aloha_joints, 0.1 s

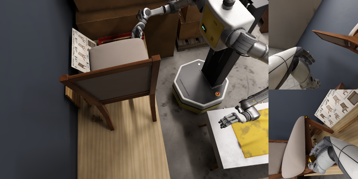R joints 6 41 1 106 -89 49 -112, 566 -217 397, 15 99 2, 86 -13 -50, 19, tips 16 32 134, 26 67 135, 7 68 135, -11 46 61. L joints -55 46 12 120 46 45 -8, 314 577 345, 96 12 -27, -28 12 -95, 59, tips 12 -13 134, 25 -89 135, 6 -89 135, -11 -89 131. Torso joints 684. Base. Camera 825 748 1598, -6 -44 -90, -93 34 -10
[-0.963, 0.799, 0.206, 2.093, 0.805, 0.785, -0.145, 0.57, 0.012, -0.013, 0.134, 0.025, -0.089, 0.135, 0.006, -0.089, 0.135, -0.011, -0.089, 0.131, 0.098, 0.719, 0.012, 1.855, -1.552, 0.862, -1.954, 0.18, 0.016, 0.032, 0.134, 0.026, 0.067, 0.135, 0.007, 0.068, 0.135, -0.011, 0.046, 0.061, 0.684, 0.000, 0.000, 0.000]

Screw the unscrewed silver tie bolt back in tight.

[-0.963, 0.799, 0.206, 2.093, 0.805, 0.785, -0.145, 0.58, 0.013, -0.013, 0.134, 0.025, -0.089, 0.135, 0.006, -0.089, 0.135, -0.011, -0.090, 0.131, 0.227, 0.880, -0.086, 1.814, -1.503, 1.080, -1.448, 0.04, 0.019, 0.068, 0.118, 0.023, 0.049, 0.128, 0.006, 0.049, 0.126, -0.011, 0.046, 0.060, 0.684, 0.000, 0.000, 0.000]
